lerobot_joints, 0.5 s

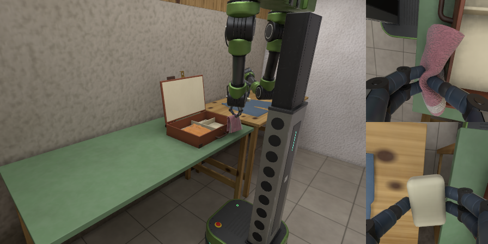R joints 40 1 108 -25 -78 -142, 385 -535 202, -1 0 -100, -18 98 0, 41, tips 0 -28 144, 12 30 146, -12 30 146. L joints -68 14 84 -30 -86 -113, 296 -218 147, -14 0 -99, 99 0 -14, 1, tips 0 8 142, 12 -11 145, -12 -10 144. Torso joints 780. Base. Camera -458 1186 665, 63 -69 -35, -73 -68 2
{"right_j1.pos": 39.7, "right_j2.pos": 1.0, "right_j3.pos": 108.5, "right_j4.pos": -25.2, "right_j5.pos": -78.1, "right_j6.pos": -141.8, "right_grip.pos": 33, "right_thumb_x.pos": 0.0, "right_thumb_y.pos": -28.4, "right_thumb_z.pos": 144.4, "right_index_x.pos": 11.5, "right_index_y.pos": 29.7, "right_index_z.pos": 146.1, "right_middle_x.pos": -11.5, "right_middle_y.pos": 30.0, "right_middle_z.pos": 145.8, "left_j1.pos": -68.2, "left_j2.pos": 14.0, "left_j3.pos": 84.1, "left_j4.pos": -29.6, "left_j5.pos": -85.8, "left_j6.pos": -112.8, "left_grip.pos": 1, "left_thumb_x.pos": 0.0, "left_thumb_y.pos": 8.4, "left_thumb_z.pos": 141.6, "left_index_x.pos": 11.5, "left_index_y.pos": -10.6, "left_index_z.pos": 144.7, "left_middle_x.pos": -11.5, "left_middle_y.pos": -9.5, "left_middle_z.pos": 144.5, "t1.pos": 779.6, "forward.pos": 0.0, "left.pos": 0.0, "turn_left.pos": 0.0}

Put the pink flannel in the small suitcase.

{"right_j1.pos": 39.7, "right_j2.pos": 1.0, "right_j3.pos": 108.6, "right_j4.pos": -25.2, "right_j5.pos": -78.2, "right_j6.pos": -141.9, "right_grip.pos": 21, "right_thumb_x.pos": 0.0, "right_thumb_y.pos": -17.6, "right_thumb_z.pos": 142.0, "right_index_x.pos": 11.5, "right_index_y.pos": 20.0, "right_index_z.pos": 144.1, "right_middle_x.pos": -11.5, "right_middle_y.pos": 21.2, "right_middle_z.pos": 144.3, "left_j1.pos": -62.0, "left_j2.pos": 17.4, "left_j3.pos": 76.8, "left_j4.pos": -28.6, "left_j5.pos": -79.4, "left_j6.pos": -116.3, "left_grip.pos": 0, "left_thumb_x.pos": 0.0, "left_thumb_y.pos": -13.8, "left_thumb_z.pos": 128.3, "left_index_x.pos": 11.5, "left_index_y.pos": 9.3, "left_index_z.pos": 135.4, "left_middle_x.pos": -11.5, "left_middle_y.pos": 9.1, "left_middle_z.pos": 134.7, "t1.pos": 779.6, "forward.pos": 0.1, "left.pos": -0.1, "turn_left.pos": 0.0}
